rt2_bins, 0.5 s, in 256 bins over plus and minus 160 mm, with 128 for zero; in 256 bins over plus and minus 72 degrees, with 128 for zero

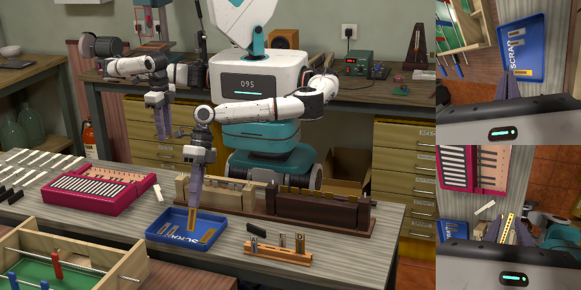R 315 -248 182, 0 0 -100, -100 1 0, 37. L 603 4 115, 44 -1 -90, -90 2 -44, 3. Base. Camera 1779 690 906, -81 -41 -41, -42 91 -8

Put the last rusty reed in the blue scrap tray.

0 128 128 128 128 128 128 181 128 128 103 128 128 128 255 128 128 128
